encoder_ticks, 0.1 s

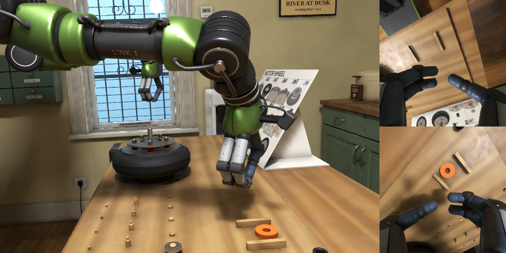R joints 15 21 63 39 -71 104, 614 -297 88, 0 0 -100, -61 -79 0, 16, tips 0 -17 130, 12 16 131, -12 16 130. L joints 13 -7 111 -29 -77 -133, 444 359 169, 0 0 -100, 49 87 0, 16, tips 0 17 129, 12 -16 131, -12 -16 131. Torso joints 837. Base. Camera 486 -800 284, 7 98 -18, 100 -8 -4
2220,2287,2770,2489,1236,3234,16,0,-17,130,12,16,131,-12,16,130,2199,1973,3314,1720,1175,531,16,0,17,129,12,-16,131,-12,-16,131,837,0,0,2048

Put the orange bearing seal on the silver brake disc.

2225,2288,2755,2462,1329,3342,16,0,-17,129,12,16,131,-12,16,130,2199,1974,3314,1720,1175,531,16,0,17,129,12,-16,131,-12,-15,131,837,0,0,2048
